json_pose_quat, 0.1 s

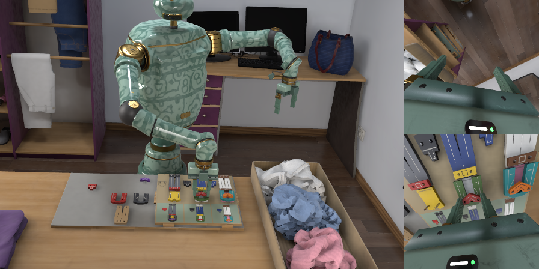R 516 -254 55, 0 -1 -100, 67 74 -1, 40. L 456 326 239, 0 0 -100, 0 100 0, 110. Base. Camera 1563 -1374 1042, -62 65 -43, 71 71 6
{"right": {"position": [0.516, -0.254, 0.055], "rotation": [0.002, 0.360, 0.933, -0.004], "gripper": 0.040}, "left": {"position": [0.456, 0.326, 0.239], "rotation": [0.000, 0.001, -1.000, 0.000], "gripper": 0.110}, "base": [0.000, 0.000, 0.000]}

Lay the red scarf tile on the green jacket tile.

{"right": {"position": [0.516, -0.253, 0.052], "rotation": [0.002, 0.358, 0.934, -0.004], "gripper": 0.034}, "left": {"position": [0.456, 0.327, 0.239]}}
